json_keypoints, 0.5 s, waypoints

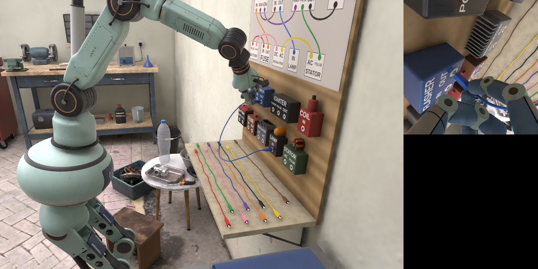R 616 -25 273, 42 38 -82, -89 3 -45, 14, tips 0 28 100, 7 1 142, -9 1 144. Base. Camera 329 -1035 547, 9 92 -37, 100 -9 1
{"arm": {"points": [565.5, -70.9, 371.8, 631.0, -25.2, 280.7, 600.8, -24.3, 265.6], "thumb": [0.0, 28.4, 100.3], "index": [7.0, 0.9, 141.7], "middle": [-9.1, 1.2, 143.6]}, "base": [0.0, 0.0, 0.000]}

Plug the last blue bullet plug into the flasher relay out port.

{"arm": {"points": [582.7, -68.2, 370.4, 648.4, -22.5, 279.4, 618.3, -21.6, 264.4], "thumb": [0.0, 28.3, 100.3], "index": [-7.0, -4.0, 132.9], "middle": [6.7, -3.7, 134.3]}, "base": [-0.1, 0.0, 0.000]}
